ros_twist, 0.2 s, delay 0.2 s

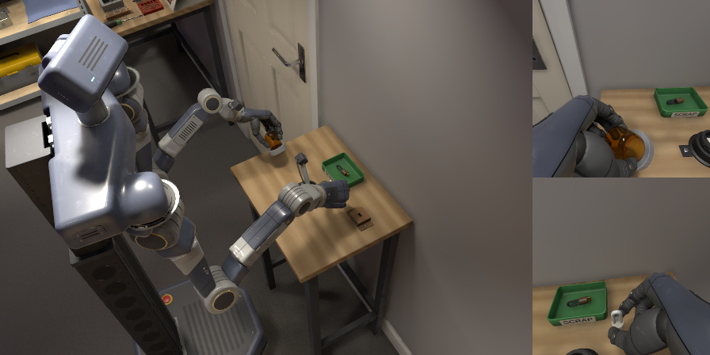R 553 -67 87, 18 60 -78, 96 -29 -1, 4, tips 15 33 124, 16 59 125, 7 44 64, -10 41 57, -22 41 51. L 465 179 100, 20 -55 -81, -94 -35 0, 33, tips 15 -22 124, 20 -71 126, 4 -69 126, -13 -63 121, -28 -65 109. Base. Camera 171 -856 1197, 15 63 -76, 93 -35 -10

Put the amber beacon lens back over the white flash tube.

right_twist: {linear: {x: -0.069, y: 0.103, z: -0.022}, angular: {x: 0.00, y: 0.00, z: 0.00}}
right_gripper: {position: 0.000}
right_thumb: {thumb_x: 0.000, thumb_y: 0.000, thumb_z: 0.000}
right_index: {index_x: 0.000, index_y: 0.000, index_z: 0.000}
right_middle: {middle_x: 0.000, middle_y: 0.005, middle_z: -0.004}
right_ring: {ring_x: 0.000, ring_y: 0.000, ring_z: 0.000}
right_little: {little_x: -0.002, little_y: 0.005, little_z: 0.001}
left_twist: {linear: {x: 0.000, y: 0.000, z: 0.000}, angular: {x: 0.00, y: 0.00, z: 0.00}}
left_gripper: {position: 0.018}
left_thumb: {thumb_x: 0.000, thumb_y: 0.000, thumb_z: 0.000}
left_index: {index_x: 0.000, index_y: 0.000, index_z: 0.000}
left_middle: {middle_x: 0.000, middle_y: 0.000, middle_z: 0.000}
left_ring: {ring_x: 0.000, ring_y: 0.000, ring_z: 0.000}
left_little: {little_x: 0.000, little_y: 0.000, little_z: 0.000}
cmd_vel: {linear: {x: 0.000, y: 0.000}, angular: {z: 0.00}}
